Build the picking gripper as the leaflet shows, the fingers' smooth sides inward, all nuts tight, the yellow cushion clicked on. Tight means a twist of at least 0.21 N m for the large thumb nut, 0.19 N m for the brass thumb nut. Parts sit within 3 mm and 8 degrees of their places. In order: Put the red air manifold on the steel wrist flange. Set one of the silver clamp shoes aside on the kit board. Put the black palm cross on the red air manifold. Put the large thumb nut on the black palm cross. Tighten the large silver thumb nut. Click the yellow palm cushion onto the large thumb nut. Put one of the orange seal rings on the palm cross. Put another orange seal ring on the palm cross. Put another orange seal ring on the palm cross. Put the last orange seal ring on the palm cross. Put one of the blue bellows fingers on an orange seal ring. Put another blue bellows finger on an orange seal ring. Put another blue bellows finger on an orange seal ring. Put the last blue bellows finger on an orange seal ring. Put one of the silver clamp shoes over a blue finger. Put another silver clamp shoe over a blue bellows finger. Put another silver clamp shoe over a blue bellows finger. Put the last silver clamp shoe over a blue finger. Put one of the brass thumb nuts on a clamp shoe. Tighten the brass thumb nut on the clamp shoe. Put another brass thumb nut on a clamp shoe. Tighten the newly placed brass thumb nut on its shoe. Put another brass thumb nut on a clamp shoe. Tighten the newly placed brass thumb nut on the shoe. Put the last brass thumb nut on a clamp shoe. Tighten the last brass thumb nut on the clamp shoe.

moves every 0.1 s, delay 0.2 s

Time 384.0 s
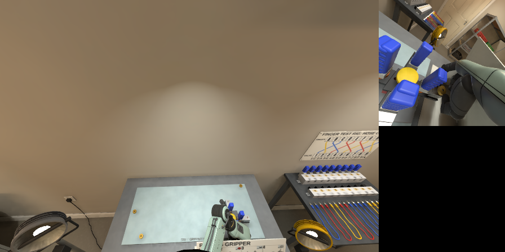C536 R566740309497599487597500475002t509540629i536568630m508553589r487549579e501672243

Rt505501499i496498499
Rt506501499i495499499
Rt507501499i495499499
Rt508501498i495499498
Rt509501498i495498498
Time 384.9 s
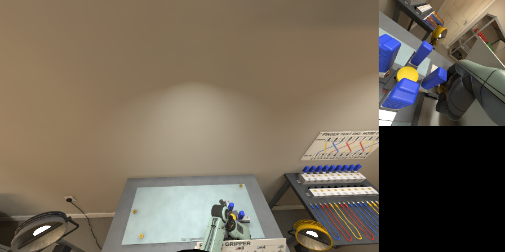C536 R566740309497599487597500475007t519537629i526574631m508553589r487549579e501672243

Rt501496499
Rt496498500i504502500
Rt490501500i509499500
Rt486503500i512495500
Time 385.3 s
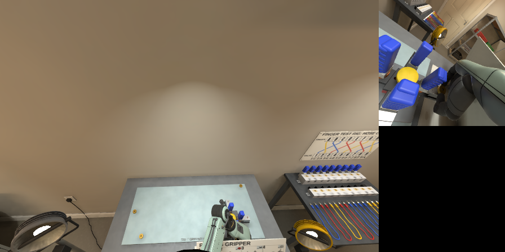C536 R566740309497599487597500475013t522533628i524577630m508553589r487549579e501672243

Rt489504500i510495500
Rt495505500i504494500
Rt501506500i499494499
Rt504507499i496493498
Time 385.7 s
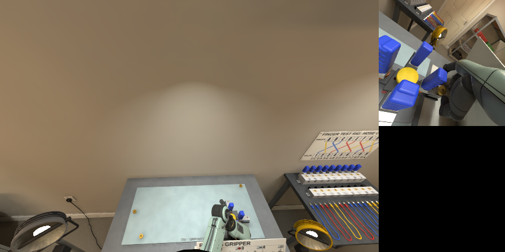C536 R566740309497599487597500475009t508535628i537573631m508553589r487549579e501672243

Rt505505500
Rt504503499i497497499
Rt505502499i497498499
Rt506501499i496499499
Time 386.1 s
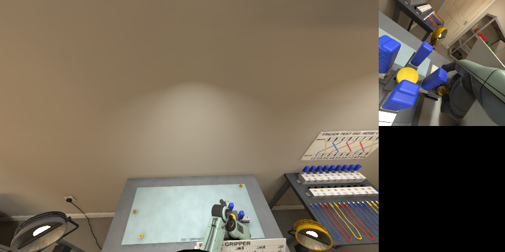C536 R566740309497599487597500475001t509540629i536568630m508553589r487549579e501672243

Rt507500499i495499499
Rt508501499i494499499
Rt508501498i494499498
Rt508501498i495498498
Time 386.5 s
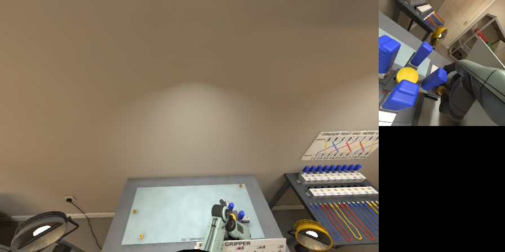C536 R566740309497599487597500475004t513538629i533570631m508553589r487549579e501672243

Rt507502498i496497498
Rt504498500i497500499
Rt502497500i499502500
Rt501496500i500504500
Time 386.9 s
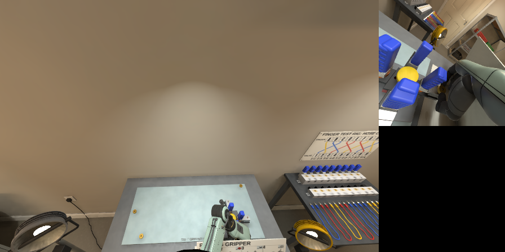C536 R566740309497599487597500475008t520537629i525574631m508553589r487549579e501672243

Rt498498500i503503500
Rt493500500i508500500
Rt488502500i512496500
Rt487504500i510495500
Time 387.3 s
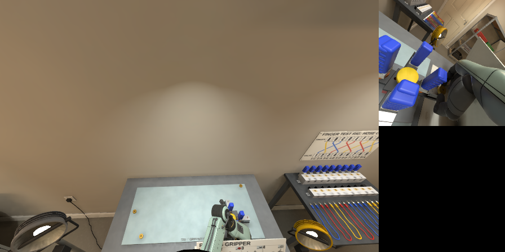C536 R566740309497599487597500475014t521533629i525577631m508553589r487549579e501672243

Rt492504499i505495499
Rt499505499i500495499
Rt504506499i498493498
Rt505506500i497494499
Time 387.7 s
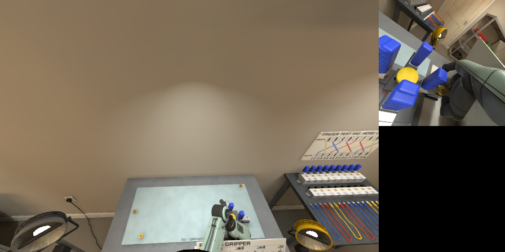C536 R566740309497599487597500475008t507536629i537573631m508553589r487549579e501672243

Rt504503500i497496499
Rt504502499i497498499
Rt505501499i496499499
Rt506501499i495499498
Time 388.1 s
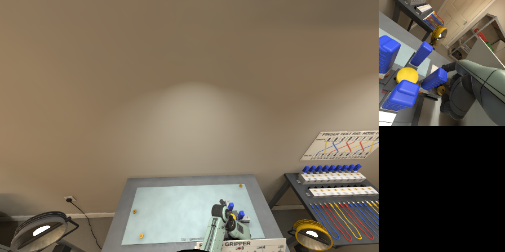C536 R566740309497599487597500475001t510540629i536568631m508553589r487549579e501672243

Rt507501499i494499498
Rt508501499i494499498
Rt509501499i495498499
Ri496497498
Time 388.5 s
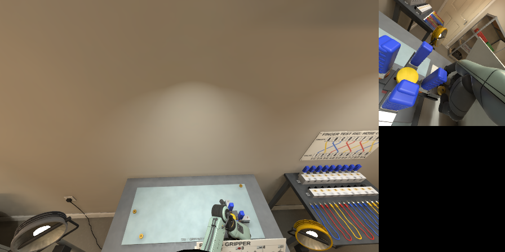C536 R566740309497599487597500475005t513538629i531571631m508553589r487549579e501672243

Rt506502498
Rt503501499i499497498
Rt502498499i500501499
Rt501496500i500504500
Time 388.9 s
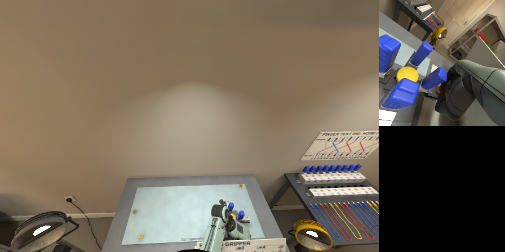C536 R566740309497599487597500475008t520536629i524574631m508553589r487549579e501672243

Ri500504500
hold
hold
hold
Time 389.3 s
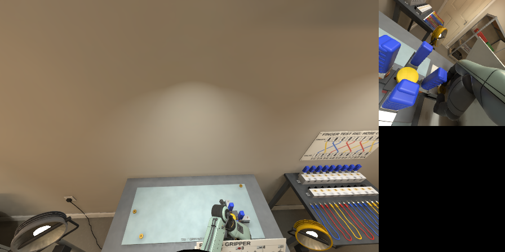C536 R566740309497599487597500475013t522533629i524577631m508553589r487549579e501672243

hold
Ri499502500
Rm499499500r500499501
hold
Rt500499500i499502499m500499500
R500501500
Ri500501500
hold
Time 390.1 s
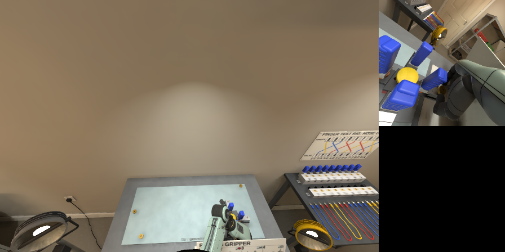C536 R566740309497599487597500475016t522532629i523581630m508552589r487549580e501672243

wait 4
Rt500503500i500497500
Rt500505500i500495500
Ri501495500
Rt500498500i501495500
Ri500495500
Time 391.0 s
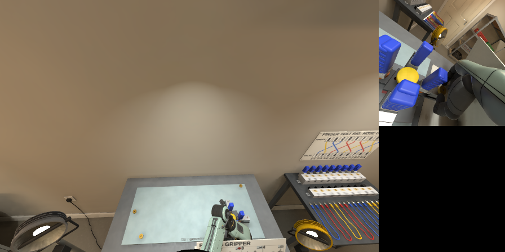C536 R566741309497599487597500475013t522534629i523579631m508552589r487549580e501672243

Ri500495500
Ri500497500
Rt500502499i500498498r500500499
Rt501505498i501497497m500500497r500500496
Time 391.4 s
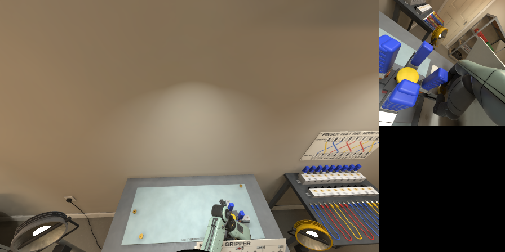C536 R566741309497599487597500475012t522532629i524573631m508552589r487549580e501672243

Rt501506498i501495497m500500496
Rm500500496r500500496
Rt500505499i501494498m500500496r500500497
Rm500500496r500500497
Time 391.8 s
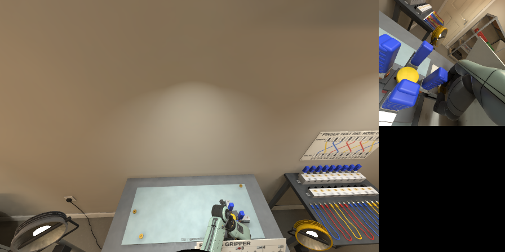C536 R566741309497599487597500475008t523535628i524573630m508552586r487549576e501672243

Rt500504498m500500496r500500497
Rm500500496r500501497
hold
Rm500500496r500501497
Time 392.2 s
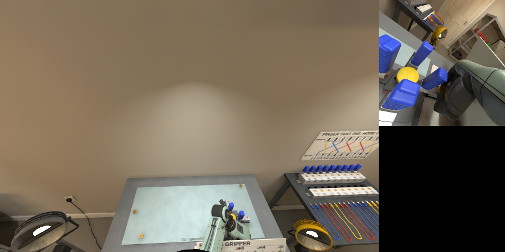C536 R566741309497599487597500475008t523536629i524573631m508552581r487549572e501672243

hold
hold
Rm500502499r500501498
hold
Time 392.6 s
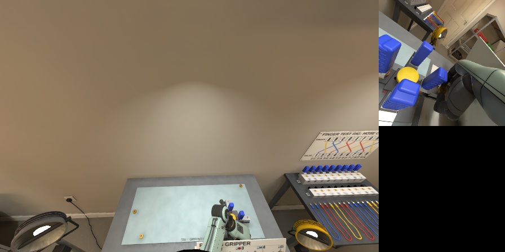C536 R566741309497599487597500475008t523536629i524573631m508553576r487550569e501672243

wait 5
Ri501497498m500500501r500500501
Rt500498500i500504500m500500503r500499502
Rt499497500i501505500r500499503
Rt495498500i505503500m500500503r500499503
Rt490501500i510499500m500500503r500500503
Rt487503500i512495500
